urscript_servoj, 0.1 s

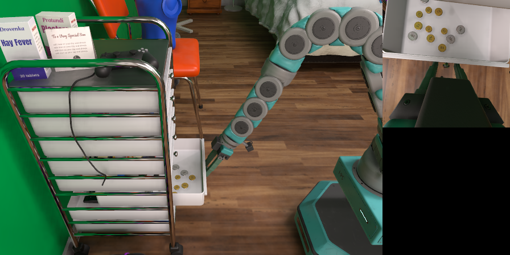R joints 14 11 7 32 -1 -3 -23, 596 -115 318, 48 0 -88, 0 -100 0, 40. Torso joints 122. Camera 649 612 1064, 0 -79 -61, -100 0 0
servoj([0.2483, 0.1854, 0.1195, 0.5616, -0.0158, -0.0467, -0.4075])
rq_move(127)
set_torso([0.122])

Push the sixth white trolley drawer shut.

servoj([0.2109, 0.2063, 0.1396, 0.5335, -0.0261, -0.0479, -0.4075])
